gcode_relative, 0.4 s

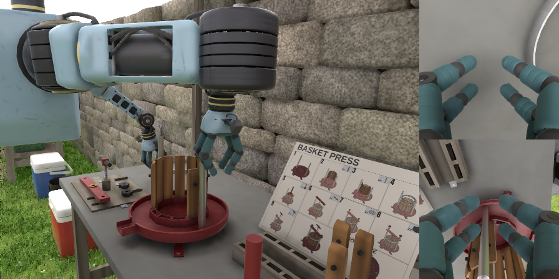R 387 -211 270, 0 4 -100, -97 22 1, 20, tips 19 -18 131, 19 18 131, -19 18 131, -19 -18 131. L 553 471 64, 25 7 -97, 93 25 26, 26, tips 19 21 131, 19 -21 131, -19 -21 131, -19 21 131. Base. Camera -33 -768 493, 56 80 -22, 82 -57 3

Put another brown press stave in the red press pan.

T1 G91 G1 X33.2 Y-106.8 Z-25.2 A-0.9 B0.2 C5.2 S19.6
T2 G91 G1 X0.0 Y0.0 Z0.0 A0.0 B0.0 C0.0 S25.8
